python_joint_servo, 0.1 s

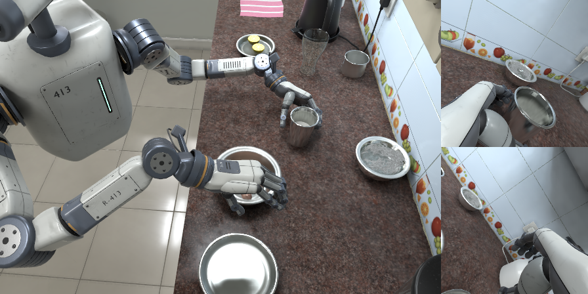R joints 76 12 -70 97 41 -58 21, 500 148 218, 45 18 -88, 43 82 38, 65, tips 15 7 124, 21 86 125, 4 87 126, -13 88 122, -26 84 111. L joints -24 29 57 88 96 -56 8, 343 497 63, 69 -59 -43, -64 -77 1, 89, tips 15 5 125, 21 -99 125, 4 -99 126, -12 -100 122, -27 -97 106. Torso joints 644. Camera 696 -119 804, -47 40 -79, 65 76 0
right.servo_j([1.326, 0.206, -1.218, 1.697, 0.711, -1.006, 0.373])
right.gripper.move(0.065)
right.move_thumb(0.015, 0.007, 0.124)
right.move_index(0.021, 0.086, 0.125)
right.move_middle(0.004, 0.087, 0.126)
right.move_ring(-0.013, 0.088, 0.122)
right.move_little(-0.026, 0.084, 0.111)
left.servo_j([-0.426, 0.504, 0.994, 1.528, 1.680, -0.972, 0.140])
left.gripper.move(0.089)
left.move_thumb(0.015, 0.005, 0.125)
left.move_index(0.021, -0.099, 0.125)
left.move_middle(0.004, -0.099, 0.126)
left.move_ring(-0.012, -0.100, 0.122)
left.move_little(-0.027, -0.097, 0.106)
torso.move(0.644)

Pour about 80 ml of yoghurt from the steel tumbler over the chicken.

right.move_middle(0.004, 0.087, 0.125)
right.move_little(-0.027, 0.087, 0.110)
left.servo_j([-0.414, 0.494, 0.964, 1.548, 1.654, -0.945, 0.158])
left.gripper.move(0.090)
left.move_thumb(0.015, 0.006, 0.124)
left.move_index(0.021, -0.100, 0.126)
left.move_middle(0.004, -0.099, 0.125)
left.move_ring(-0.013, -0.100, 0.122)
